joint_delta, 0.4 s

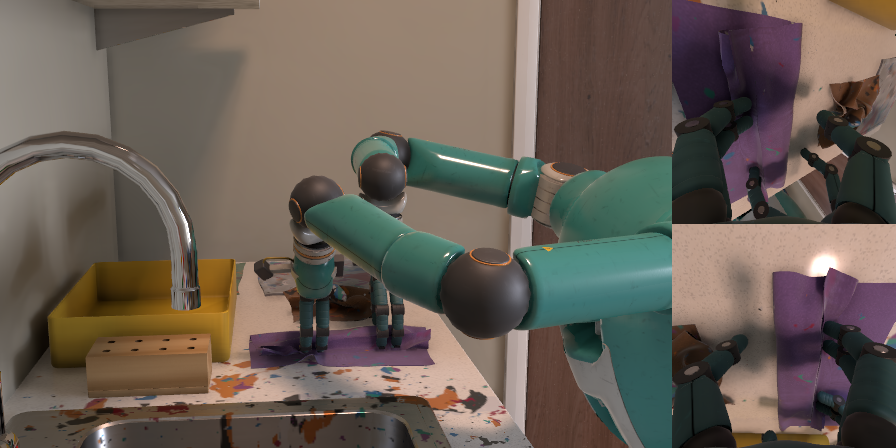R joints 120 52 -76 111 102 -90 -6, 434 -56 18, -1 -2 -100, -1 100 -2, 83, tips 0 -50 145, 12 50 146, -12 51 146. L joints 105 46 -59 88 -79 73 -27, 547 -35 39, 1 -52 -85, 0 -85 52, 72, tips 0 46 146, 12 -43 147, -12 -43 147. Torso joints 392. Base. Camera 637 1159 412, -11 -98 -18, -99 11 -1

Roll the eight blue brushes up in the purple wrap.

R501498498498499498501498t500499500i500499501m500496501 L396549573539555411422494t500499500i500505500m500504500 B500500500
